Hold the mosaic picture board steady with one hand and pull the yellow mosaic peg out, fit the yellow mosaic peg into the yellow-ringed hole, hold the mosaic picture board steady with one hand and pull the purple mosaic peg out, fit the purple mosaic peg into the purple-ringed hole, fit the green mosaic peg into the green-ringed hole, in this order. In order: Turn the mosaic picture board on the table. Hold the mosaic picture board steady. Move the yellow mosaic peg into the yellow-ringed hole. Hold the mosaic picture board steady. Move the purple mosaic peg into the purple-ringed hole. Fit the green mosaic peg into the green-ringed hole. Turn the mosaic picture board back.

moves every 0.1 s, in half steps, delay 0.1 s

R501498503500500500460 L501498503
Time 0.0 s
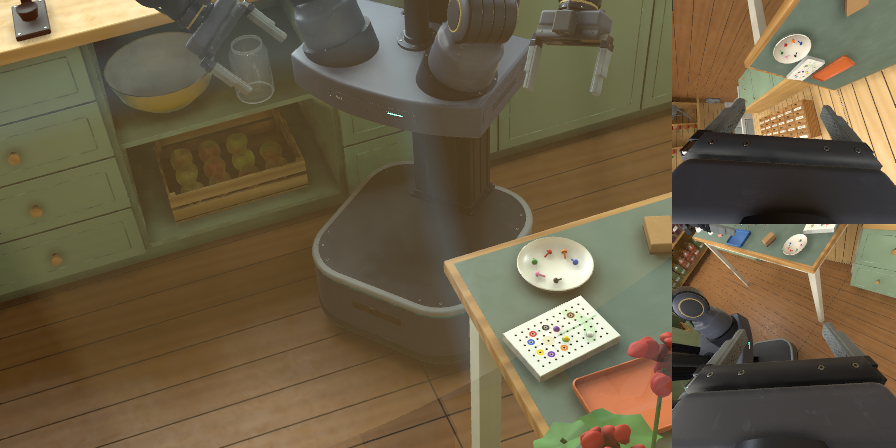C543 R442744616573564478449530419110e422690702 L563752589471565430579475444110e555685699

R505500498498502499460 L500502496
R512504492496504500460 L497506488503504499500
R528512480495506502500 L492514468507506499500
R546520465493510501460 L487522444510508498500
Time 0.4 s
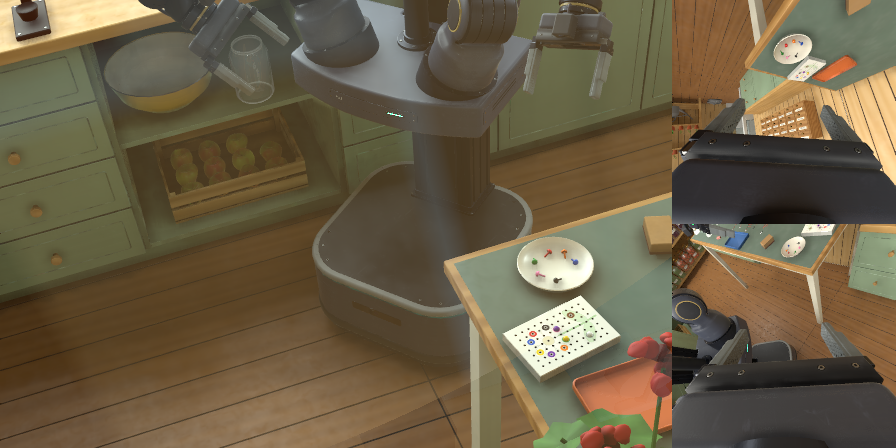C543 R443745615573564476448529420106e423690702 L563753588471566431578475443110e556684697

R563530451489514500460 L483532423511510496500
R574536440487516501460 L478540410512512497500
R581538435486516503460 L475544402512514497500
R581538435486518503460 L475546402512514497500
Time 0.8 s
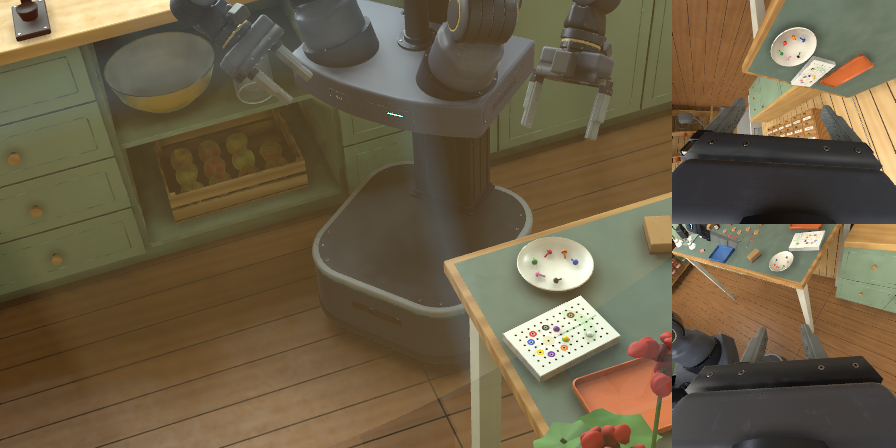C543 R458752603569562463439522424041e426690699 L559761569467573441572480434110e562682676

R580538436486518503466 L477544403512514497500
R581538439486518503500 L477544403512514497500
R582540437485518500500 L477546403512516497500
R582540435485518500500 L475548402514516497500
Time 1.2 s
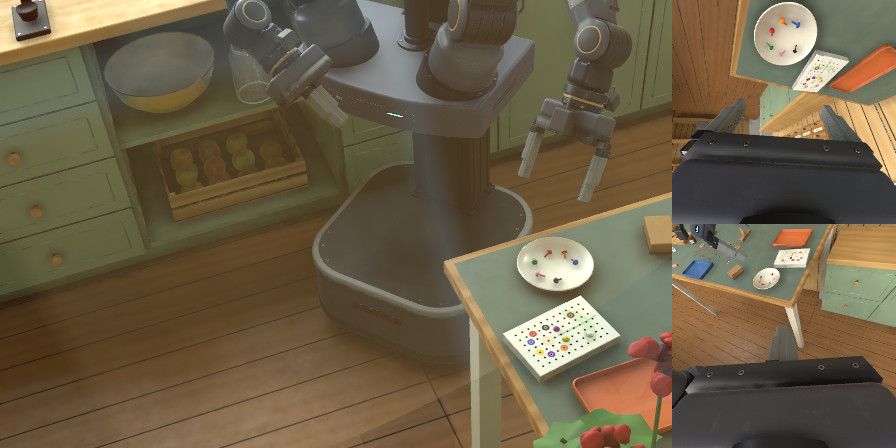C543 R475761589563558449430514430000e431691691 L554771547462580453564485425110e565687648

R581542435484518502500 L475548402514514497500
R580540436484518502500 L475548406512514498500
R579542438487518501500 L475550406510514498500
R582544435487518501500 L476552405512514498500
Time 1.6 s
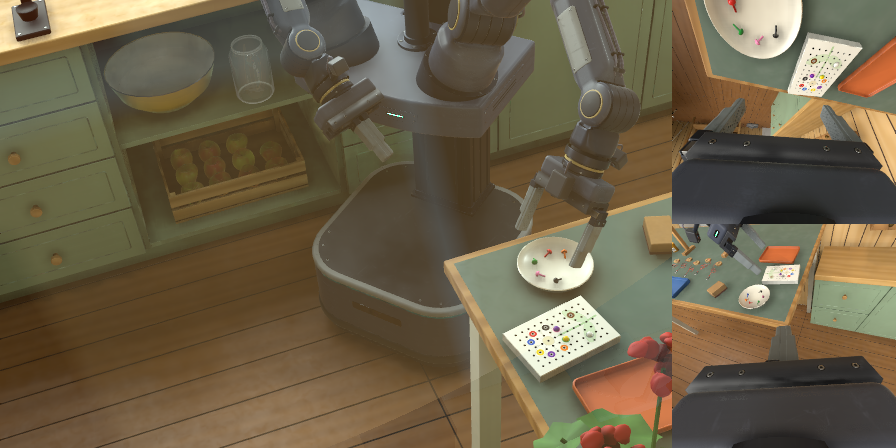C543 R493770575555552435421506439000e436698678 L549782526459585466555493416110e564700621

R571540441487516501500 L478550414510512498500
R557534453489512500500 L483544427507508499500
R547526462491510500500 L485538439504508500500
R537522470494508499500 L489536454
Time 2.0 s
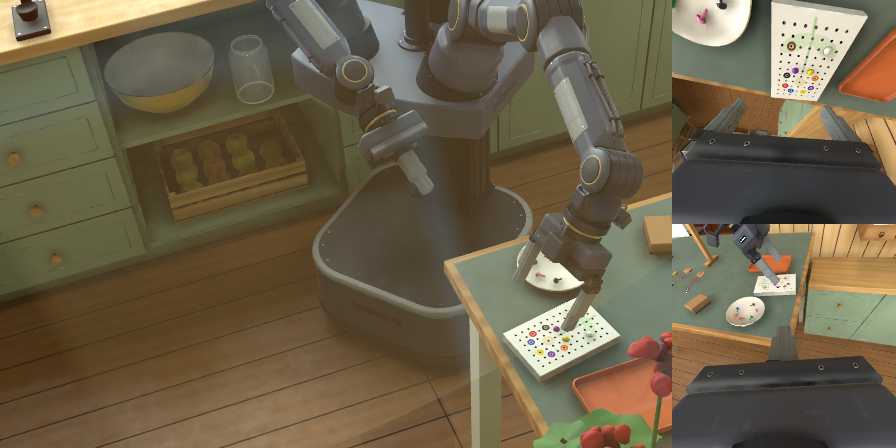C543 R508779563548548426415501447000e436713662 L545793508457587477547500412110e559723600

R527518479496506500500 L493532466500502500500
R516512489 L495522481
R508506497498500499500 L498514495
R502502501 L498502499
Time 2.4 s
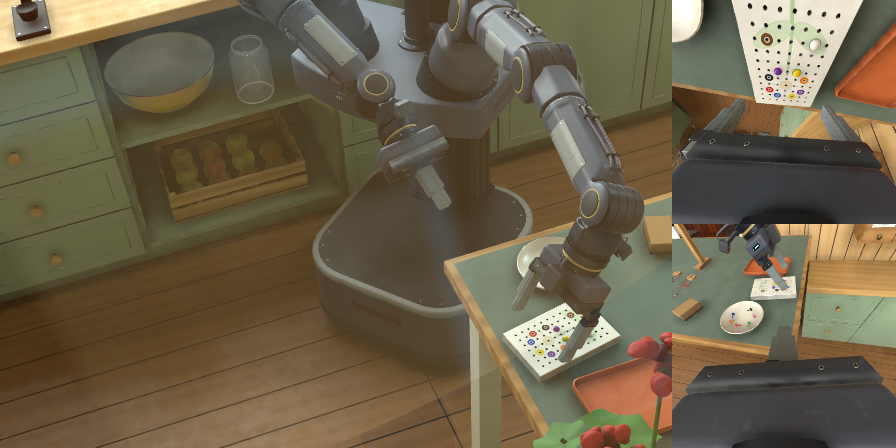C543 R513783559545546423414500450000e438722656 L543800501457588479545501411110e556742592

L499500502
hold
hold
hold
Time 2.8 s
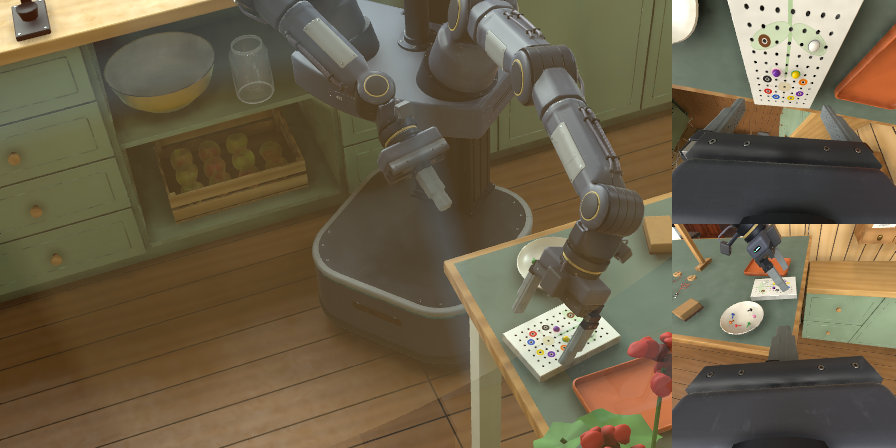C543 R513783559545546423414500449000e437723655 L543801501457588478545500411110e556744592

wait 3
R498498506 L498496506
L499494508
hold
hold
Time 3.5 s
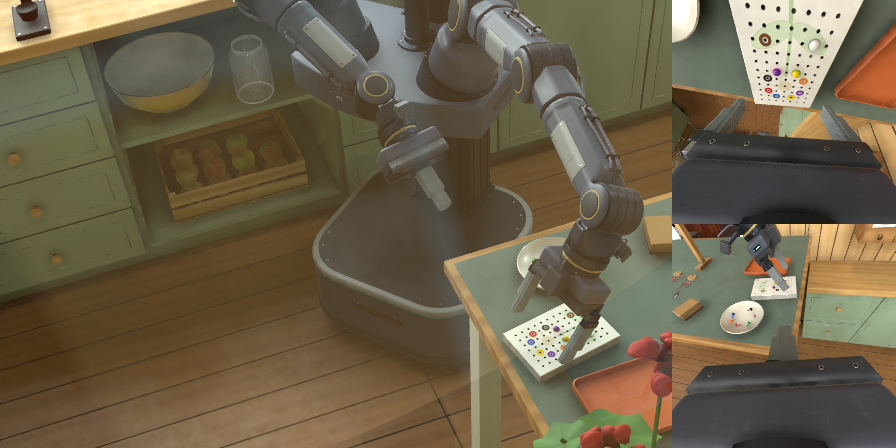C543 R513783559545546423414500449000e437723655 L543800501457587478546500411110e557742592

R501498503 L498498504
hold
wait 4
L498506504
L498514504
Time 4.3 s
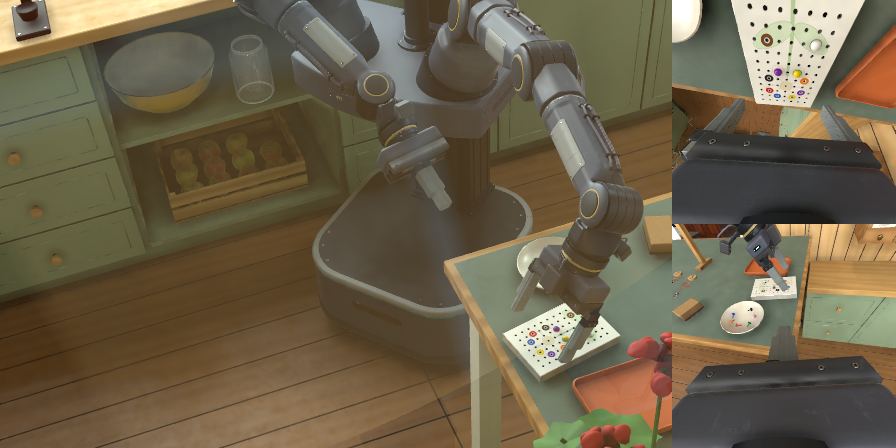C543 R513783559545546423414500449000e437723655 L543800502457587478545500411110e557742592

L498522504
L499524502
L498526504
L498520504
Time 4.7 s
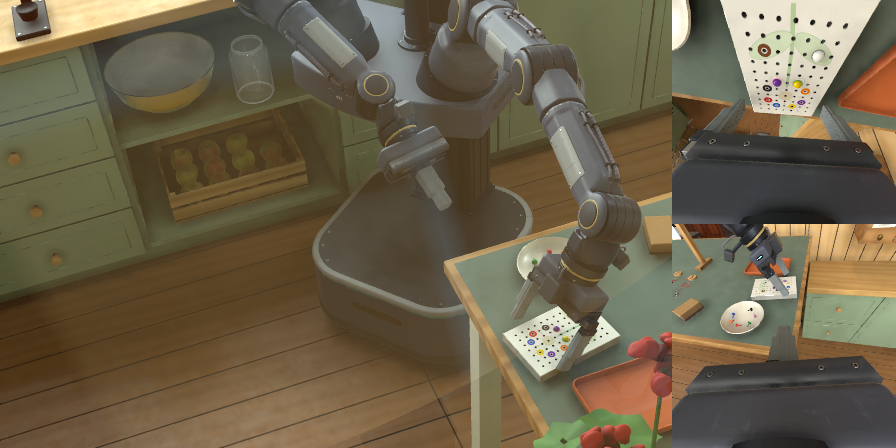C543 R513783559545546423414500449000e437723655 L543806502457588478545500411110e557743592

L500510504
L500504504
hold
hold
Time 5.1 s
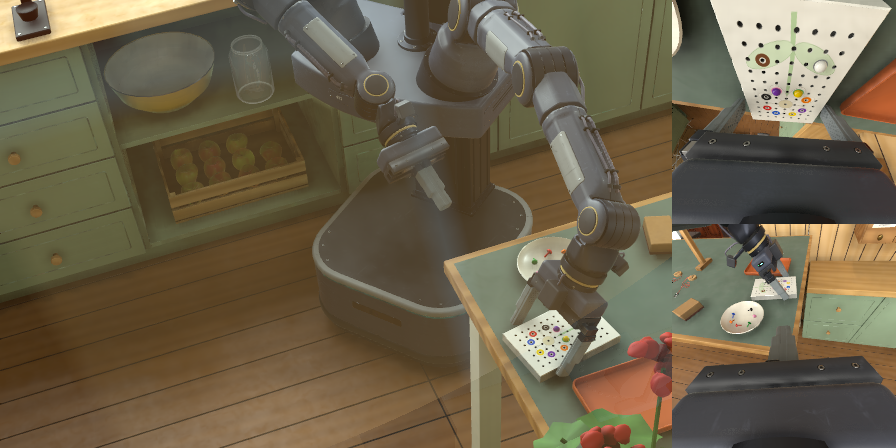C543 R513783559545546423414500449000e437723655 L543808502457587478545500411110e557744592

hold
L501498503500498500482
hold
hold
L498496504
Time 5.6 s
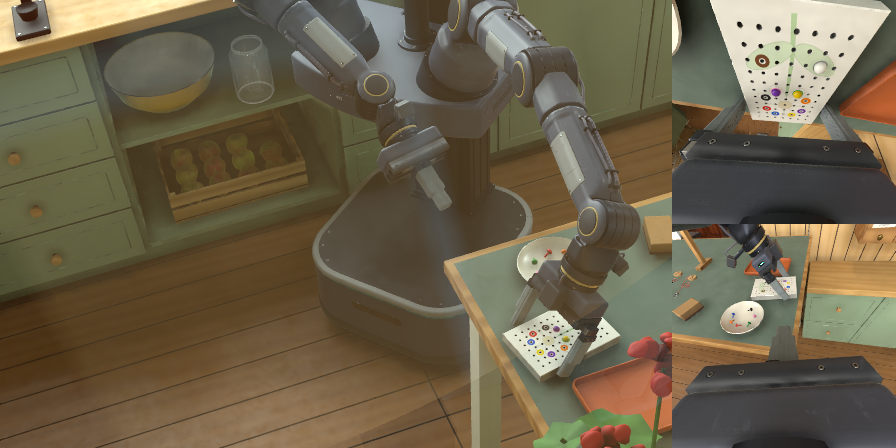C543 R513783559545546423414500449000e437723655 L543809502457587478546500411110e557744592

hold
hold
hold
hold
L498496504498500499490
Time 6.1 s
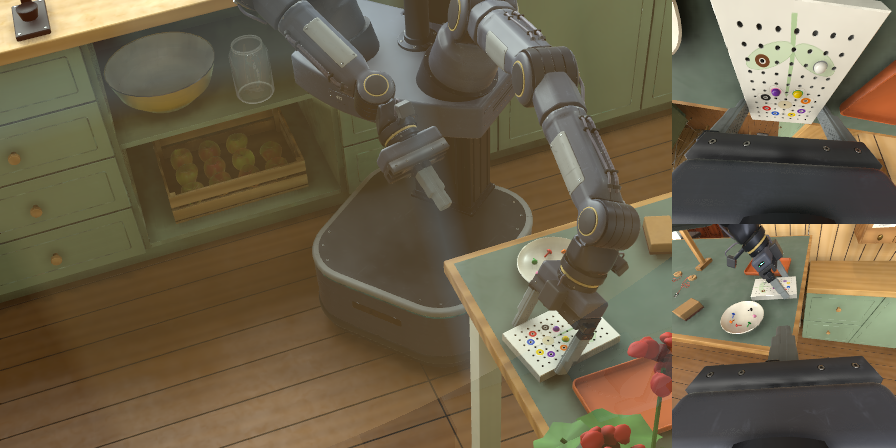C543 R513783559545546423414500449000e437723655 L543809502457587478546500411100e557744592

hold
hold
L500498504
hold
L498496506500504500500
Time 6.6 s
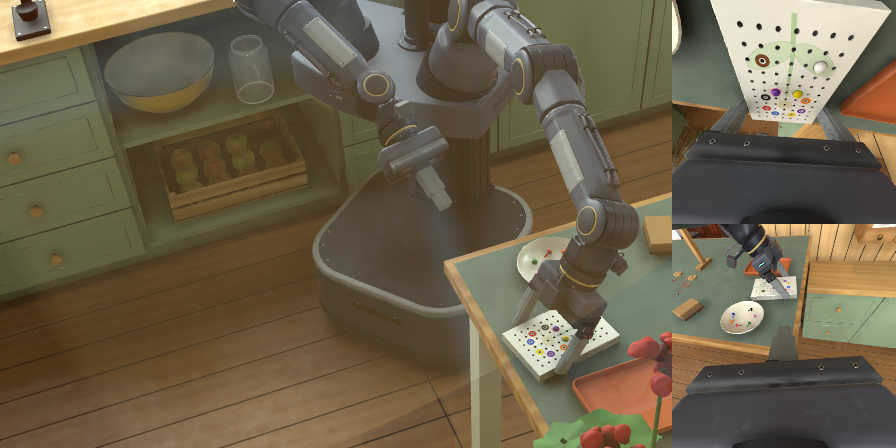C543 R513783559545546423414500449000e437723655 L543808502457587477546500411100e557743592

L494494508500508500500
L492494514500512500500
L488494519500516500500
L483496523500520500500
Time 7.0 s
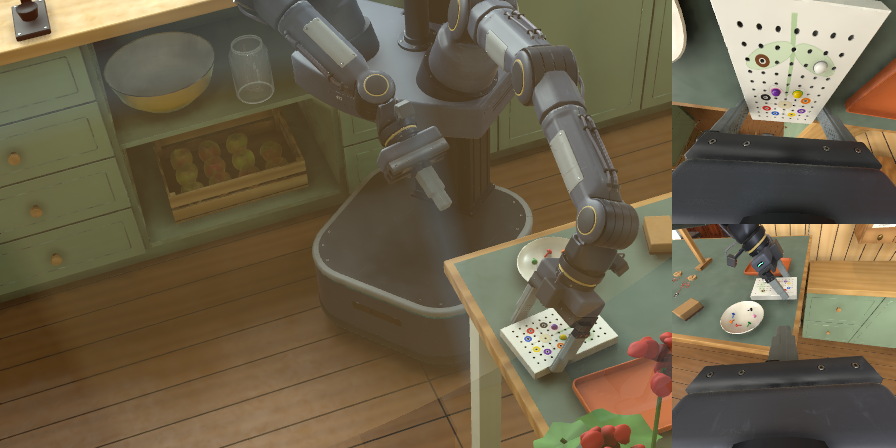C543 R513783559545546423414500449000e437723655 L542808503456587480540500408100e557744592

L483496525500524500500
L481496529500528500500
L478498532500530500500
L478496532500532500500
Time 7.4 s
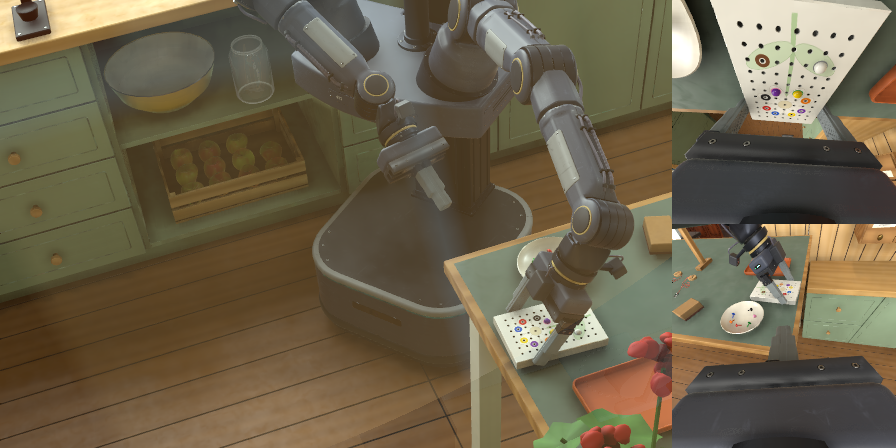C543 R513783559545546423414500449000e437723655 L538808507453587488525500403100e556743592

L479496534500532500500
L480498535500534500500
L483496534500532500500
L484498532500530500500
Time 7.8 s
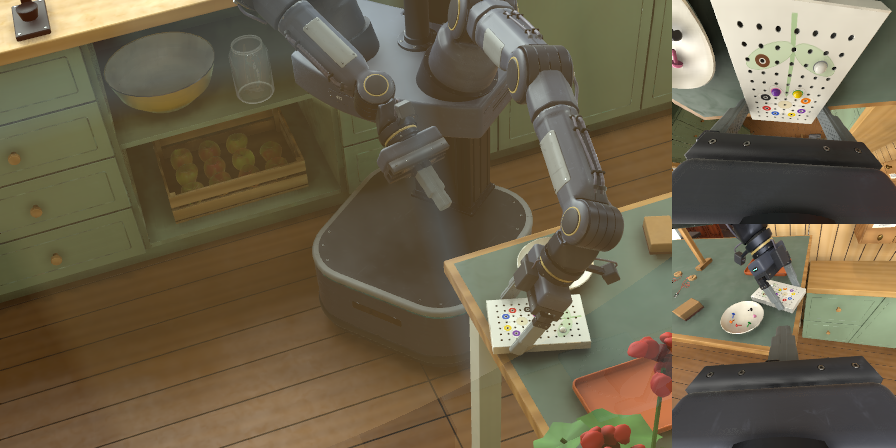C543 R513783559545546423414500449000e437723655 L533808515451587501497500400100e555743591

L483498530500528500500
L486498527501526498500
L488498523501522498500
L491498520500518500500
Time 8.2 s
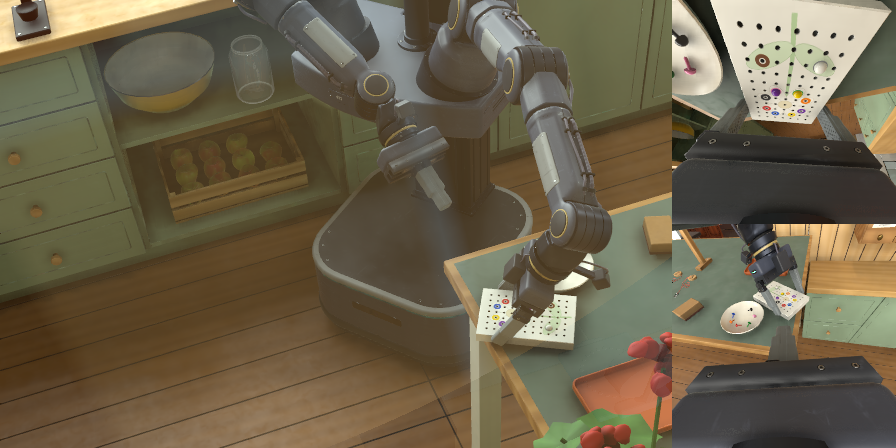C543 R513783559545546423414500449000e437723655 L530808520453588511477500403100e553743591

L493500517500514500500
L495502511500508500500
L497500507500504500500
hold
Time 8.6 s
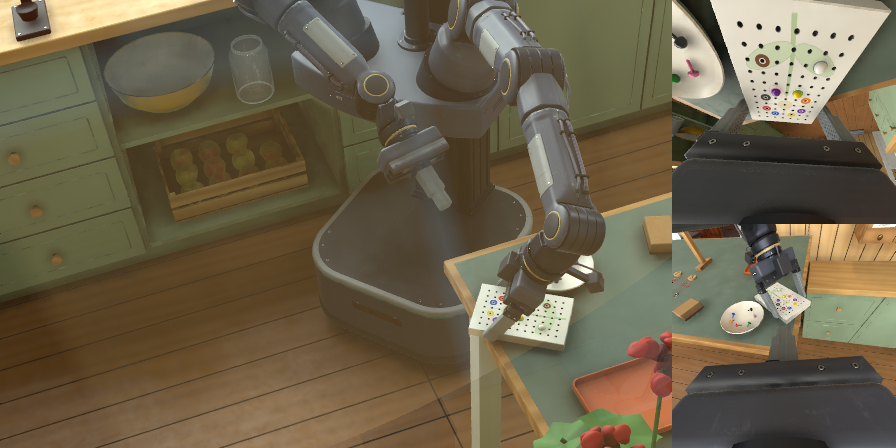C543 R513783559545546423414500449000e437723655 L529809522454587515469500405100e552743591

hold
L501498503500500500510
hold
hold
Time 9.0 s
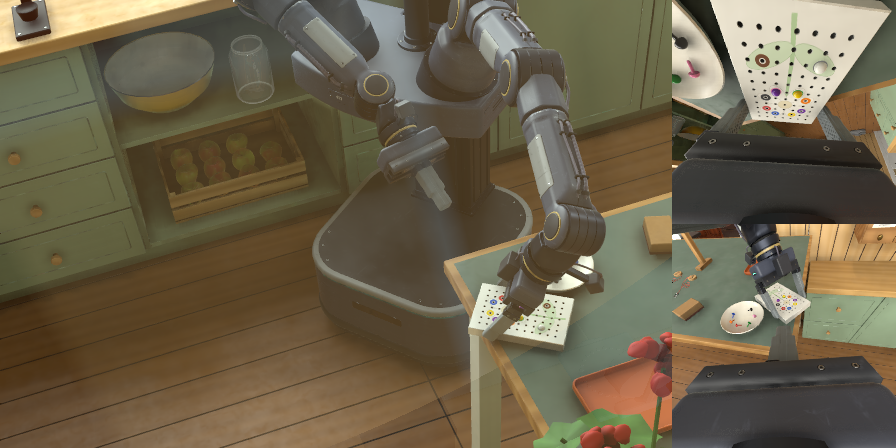C543 R513783559545546423414500449000e437723655 L529809522454587516468500405100e552744591

L498498504
hold
L498494504
L498490504
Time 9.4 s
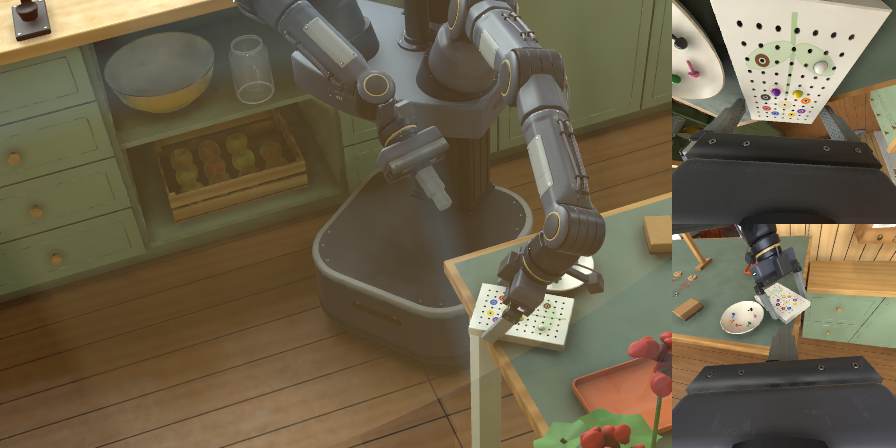C543 R513783559545546423414500449000e437723655 L529809522454587516468500405110e552744591

L498482504
L500474504
L501470503
L499470502
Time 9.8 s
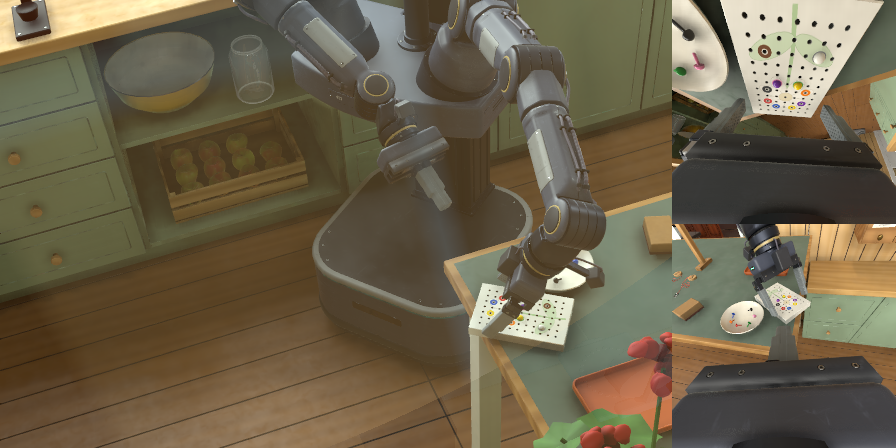C543 R513783559545546423414500449000e437723655 L529805522454587516468500405110e552742591

L498480504
hold
hold
hold
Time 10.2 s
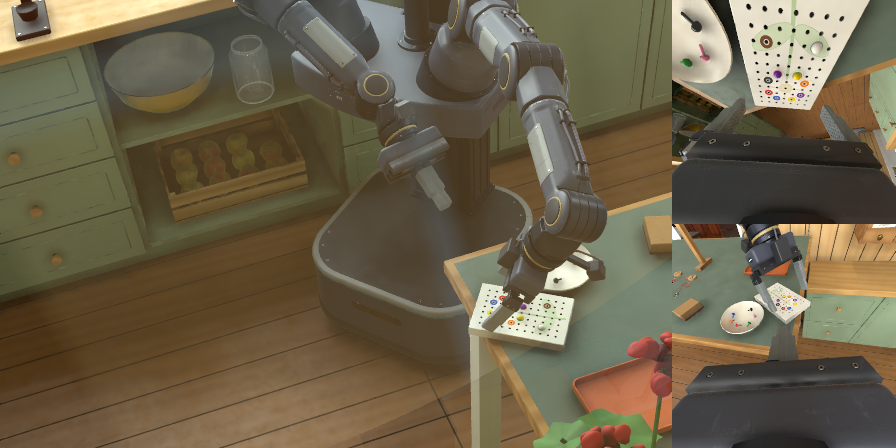C543 R513783559545546423414500449000e437723655 L529802522454587516468500405110e551741591

hold
R500498500 L499496502494504499460
R503500497 L501494503489510500460
R507504490 L503490499480520500460
R510510482 L504486495470530500500
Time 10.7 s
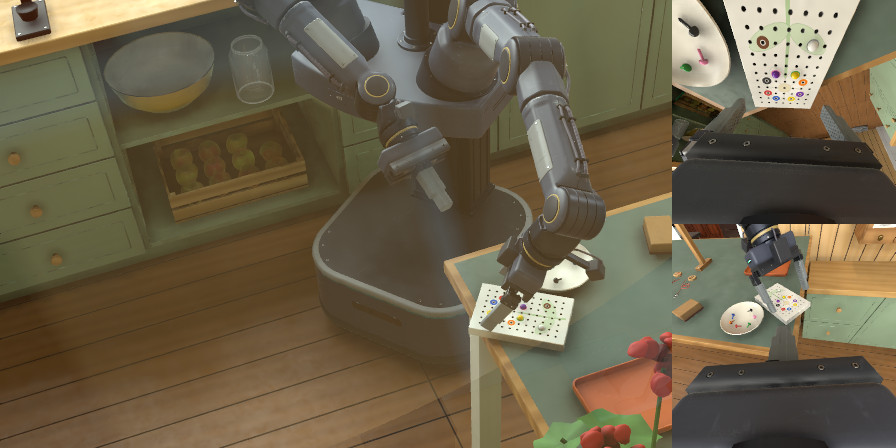C543 R514783558545546423414500449000e438723655 L529801522455588513463495407104e552739592

R514512473 L507486494462540497460
R518514469 L509486493459544493460
R521520461 L510488491456548492460
R524522456 L510488491456548490460
